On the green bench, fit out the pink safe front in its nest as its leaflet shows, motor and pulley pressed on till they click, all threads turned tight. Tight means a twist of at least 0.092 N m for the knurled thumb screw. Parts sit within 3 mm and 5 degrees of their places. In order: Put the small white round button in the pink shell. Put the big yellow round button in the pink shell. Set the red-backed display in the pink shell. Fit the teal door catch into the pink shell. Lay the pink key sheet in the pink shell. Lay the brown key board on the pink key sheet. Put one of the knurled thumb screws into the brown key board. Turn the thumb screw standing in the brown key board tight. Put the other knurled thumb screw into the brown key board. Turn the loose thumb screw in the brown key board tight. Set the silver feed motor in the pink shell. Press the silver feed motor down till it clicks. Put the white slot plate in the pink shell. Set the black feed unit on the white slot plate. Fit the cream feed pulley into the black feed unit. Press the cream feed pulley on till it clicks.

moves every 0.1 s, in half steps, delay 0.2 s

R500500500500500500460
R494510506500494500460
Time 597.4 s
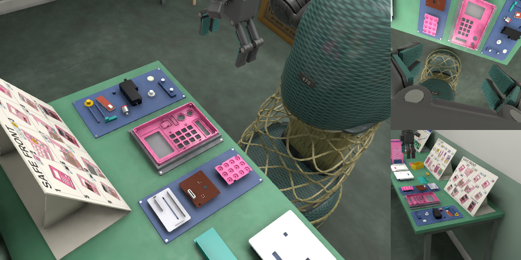C551 R527621406500600500440500580112e515552526

R483526513500484500460
R468546525500474500460
R455562533500464500460e449550531
R450570540500458500468e443560538
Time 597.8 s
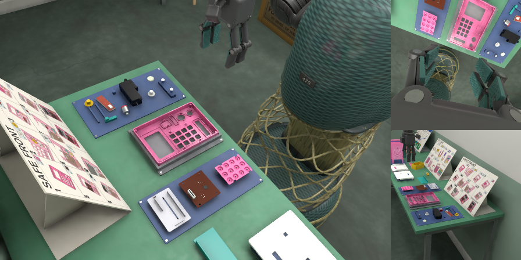C551 R522628410500600500429500570052e510556529

R446574541500454500500e446564541
R448574542500454500500e450564540
R448576542500454500500e454564542
R445574543500456500500e459564541
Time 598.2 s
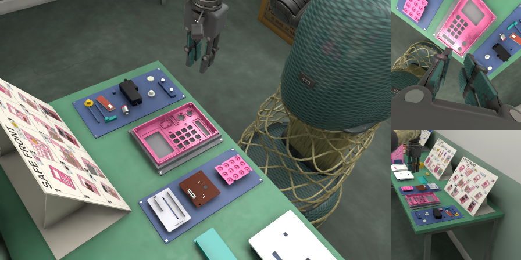C551 R511642418500600500411500546025e498570537

R447574543501456503500e462566542
R448574542501454503500
R448574542500454500500
R446574541500454500500
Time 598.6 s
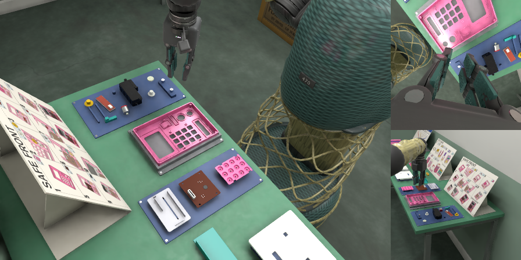C551 R500659427500600500401500513025e490584546

R448576542499454502500e476564540
R451574538499458502500e479562537
R454568535500462500500e485556533
R466558526502470501500e490540524
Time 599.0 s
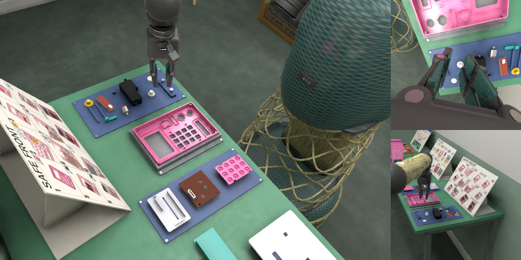C551 R488675436500600500402500479025e485598555

R482546515501484503500e492526510
R496526505499494502500
R500510500
hold
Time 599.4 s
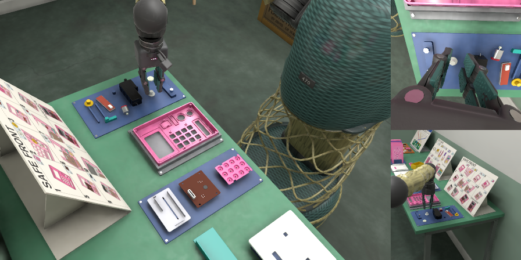C551 R483686440500600500406500465025e483604558

hold
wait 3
R503498499
hold
hold
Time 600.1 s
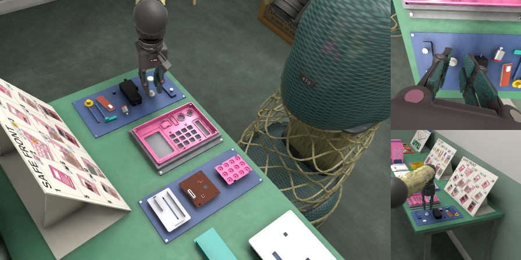C551 R483686440500600500406499465025e483604558

R501502498500500500497
R503512499
R504524501
R504528501
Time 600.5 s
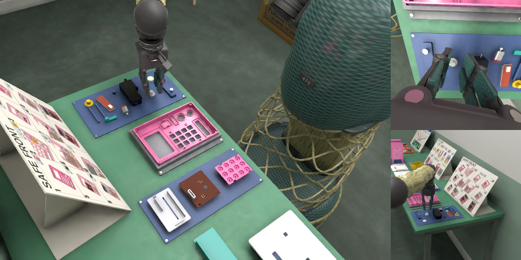C551 R483687439499600500406499465022e483605558

R503524499
R503520499
R502518501
hold
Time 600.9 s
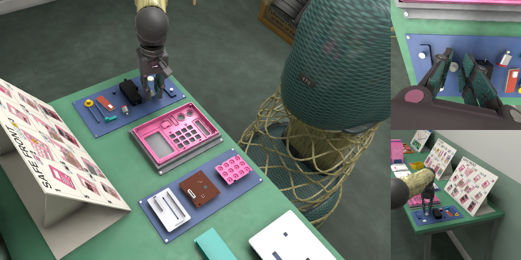C551 R484692439500600500406499465022e482606557

hold
R501498498500500500493
hold
hold
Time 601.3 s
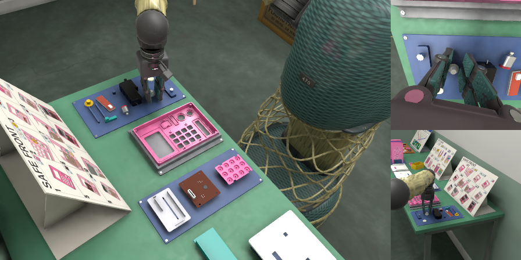C551 R484693440500600500406499465017e482606557

hold
R502500501500500500494
hold
hold
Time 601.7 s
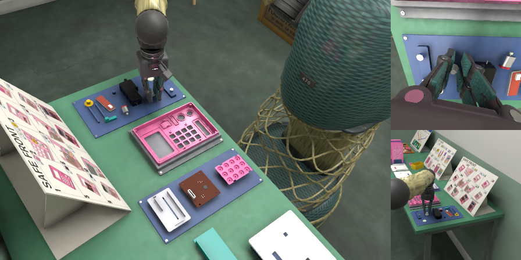C551 R484693440500600500406499465011e482606557

hold
R501486498
R503472497500504500500e503494503
R514464490500520500500e505484497
R528464480500540500500e506472481
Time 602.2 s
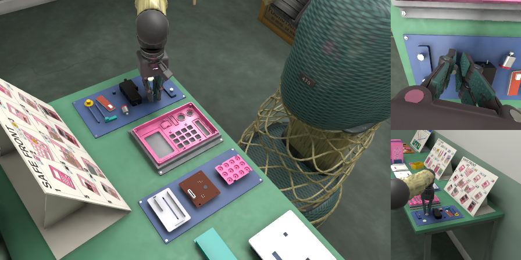C551 R484692439500600499406499465011e482605557

R545472467500564500500e506460464
R556484460500580500500e506452451
R558490459501586498500e508448444
R556490458500588500500e511448442
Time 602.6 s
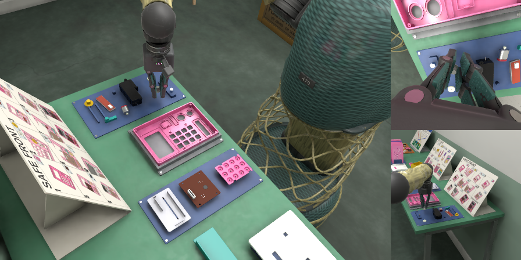C551 R491685434499600499400499501011e483597550

R558496459500590500500e512448439
R561502457498590499500e516446434
R548512465499570497500e513460443
R528526480499540497500e502486463
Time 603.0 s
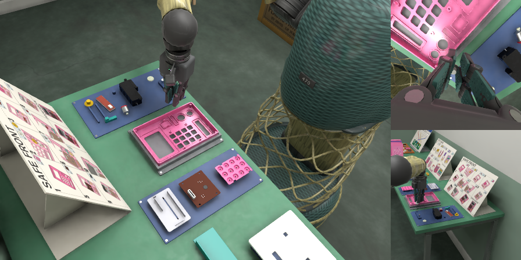C551 R504684426499600500422499563011e487585537

R509526492500516500500e496502482
R502514501500504500500e497504495
R502502501
hold
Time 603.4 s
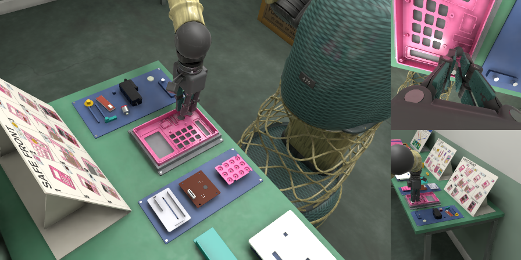C551 R509689422499600500442499581011e487584531

hold
R499502497
R499506497
R500510500
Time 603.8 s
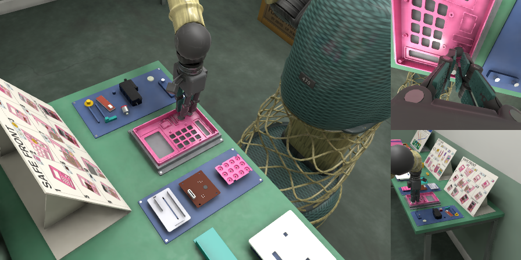C551 R509689422500600500442500581011e487584531

R500512500
R500510500
R501510498
R500508500
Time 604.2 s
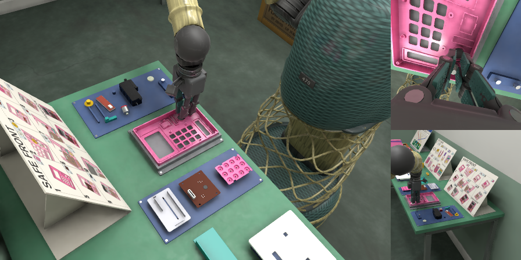C551 R509691422500600500441500581011e486584530

R500506500
hold
hold
R500500500
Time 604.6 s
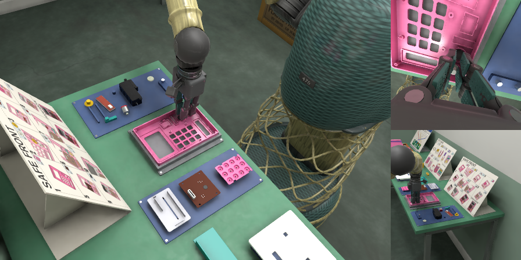C551 R509692422500600500441500581011e486584530

R501494498
R502492501
R501496503
R499502502502500501500
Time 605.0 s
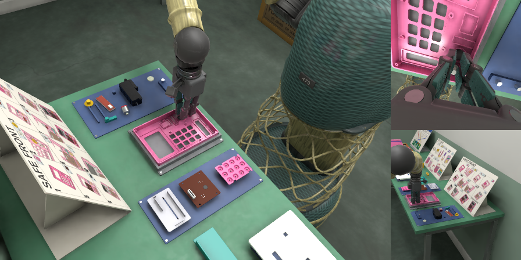C551 R509691422500600500441500581011e487584530

R500506500
R501506498
R500506500
R500506500
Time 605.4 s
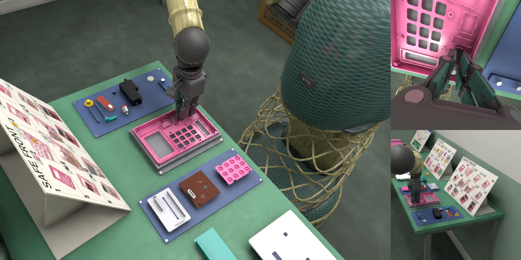C551 R509692422499600501441499581011e487584529

R500508500e496508501
Re496508501
hold
hold
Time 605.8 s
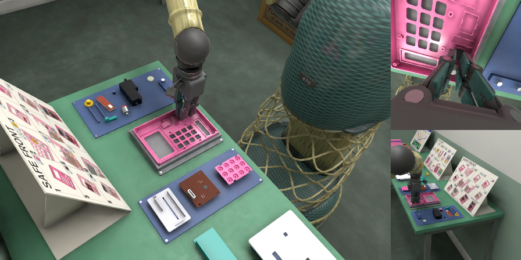C551 R509692422500600501441499581011e486585529

R501498498
R501494498
hold
hold
R500502500
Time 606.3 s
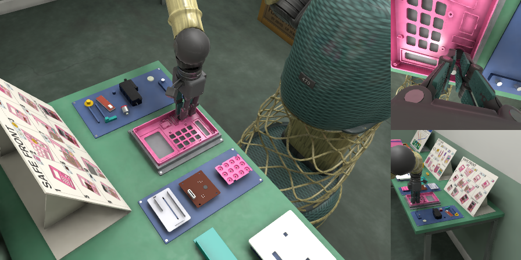C551 R509691422499600501441499581011e486584529

R500506500
R500508500
R500506500
hold
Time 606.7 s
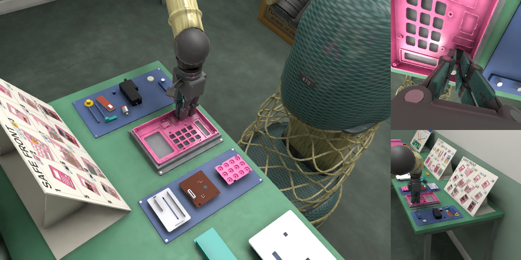C551 R509692422499600501441499581011e486584529

hold
R500500500
R501494498
R503492499
R504496499
R502504501
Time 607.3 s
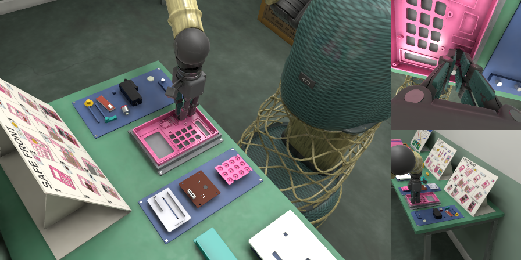C551 R509691422499600501441499581011e487584529

R500510500
R500508500
R502508501
hold
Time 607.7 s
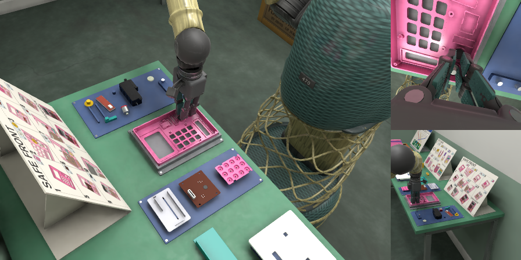C551 R509692422499600501441499581011e487584529

hold
R500500500e496506501
R500494500
hold
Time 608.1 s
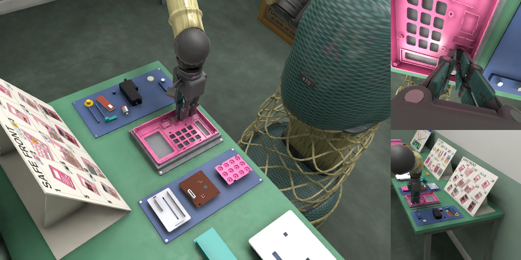C551 R509692422499600501441499581011e486584529

R500496500
R500502500
R499506502
R500506500
